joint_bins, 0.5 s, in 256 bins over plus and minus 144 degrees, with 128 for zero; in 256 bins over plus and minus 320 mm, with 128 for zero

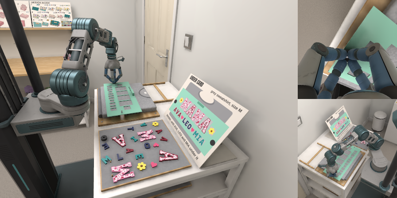R joints 48 -112 38 80 0 63 167, 369 292 74, 0 0 -100, -21 -98 0, 10, tips 0 -14 154, 13 0 154, 0 14 154, -15 0 154. Torso joints 577. Base. Camera 307 -775 507, 26 83 -49, 96 -28 2

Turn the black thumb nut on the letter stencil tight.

127 129 127 129 128 127 87 60 128 127 128 130 128 129 128 132 129 126 128 128 128 128 128 128
